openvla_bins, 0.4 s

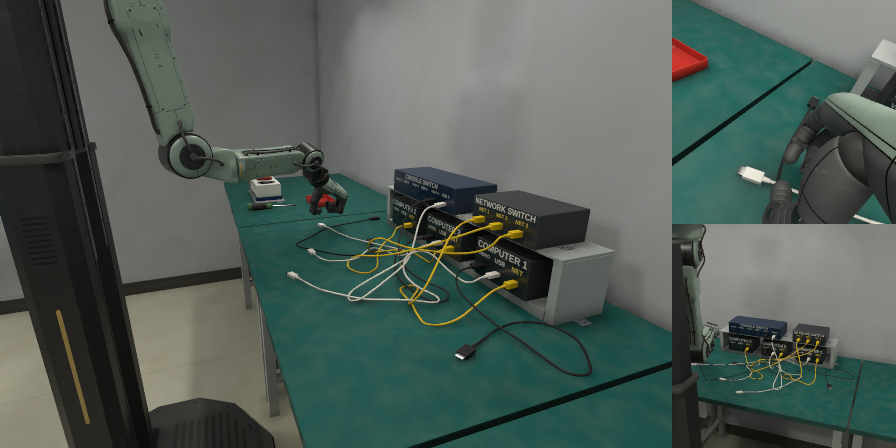R -40 -33 1291, -23 80 55, 83 -14 55, 11, tips 22 35 129, 23 78 131, 8 52 89, -13 48 80. Base. Camera 1211, -2 -95 -30

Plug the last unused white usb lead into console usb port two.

135 140 139 130 121 126 25 128 128 128 128 128 128 128 128 128 128 128 128 128 128 128
